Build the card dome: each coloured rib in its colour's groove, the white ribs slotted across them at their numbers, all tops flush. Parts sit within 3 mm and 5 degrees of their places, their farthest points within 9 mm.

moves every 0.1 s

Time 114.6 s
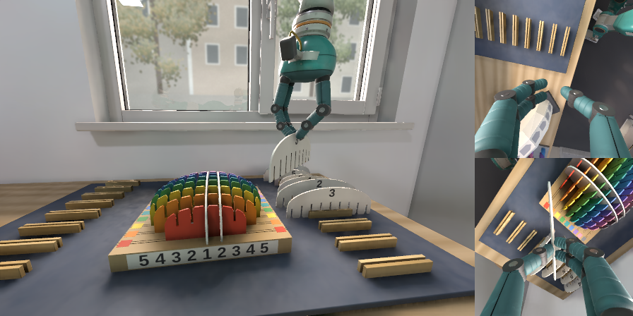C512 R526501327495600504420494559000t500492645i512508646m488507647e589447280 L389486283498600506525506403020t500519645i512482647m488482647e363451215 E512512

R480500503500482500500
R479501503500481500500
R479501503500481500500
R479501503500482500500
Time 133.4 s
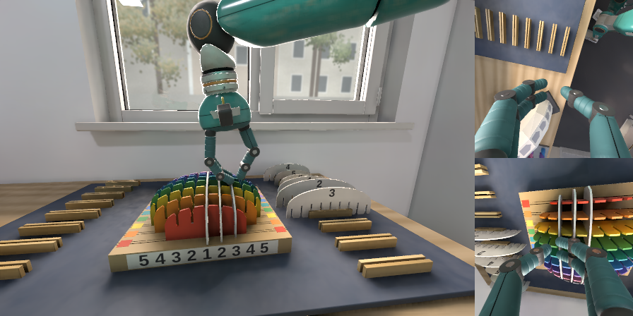C512 R498522326515598511402516488006t500488646i512510646m488511646e557457289 L389486283498600506525506403020t500519645i512482647m488482647e363452215 E512512

Re499497500
hold
Ri500502501
Rm500502501
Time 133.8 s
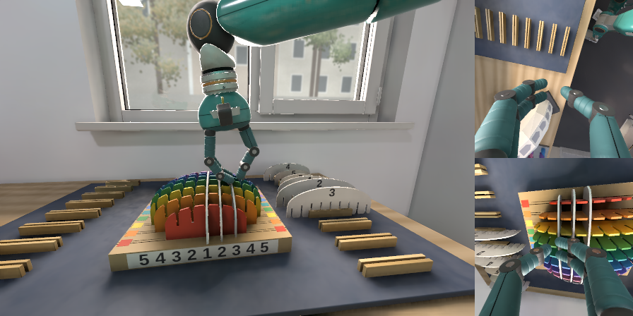C512 R498521326515598511402516488005t500488646i512510646m488510646e557456289 L389485283498600506525506403020t500519645i512482647m488482647e363451215 E512512

R502498500500501500500t500493500i500510501m500510501
R504488501i500511501m500511501
R507482501501504500500i500509500m500510501
R512483502501511502500i500502500m500503500
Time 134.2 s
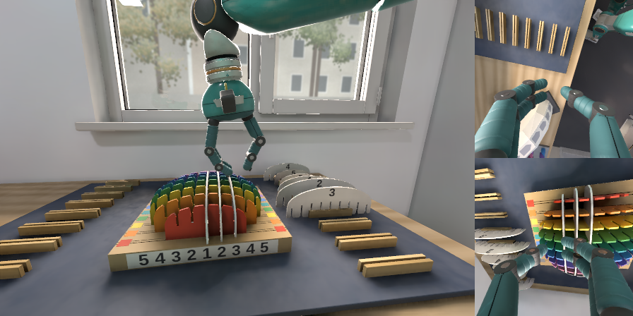C512 R500516326515598511401516493022t500481646i512520647m488520647e558454289 L389485283498600506525506403020t500519645i512482647m488482647e363451215 E512512

R517490503500516503500m500499500
R520495504500518503500i500498500
R520499504501518502500
R520500504501518503500
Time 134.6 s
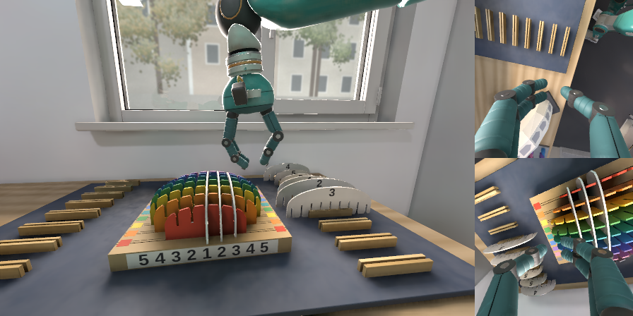C512 R508514328513599509403512519021t500481646i512518647m488519647e566453288 L389485283498600506525506403020t500519645i512482647m488482647e363451215 E512512

R520500504501518503500
R521500504500518503500
R521501504500518503500e517498496
R521501504501518503500
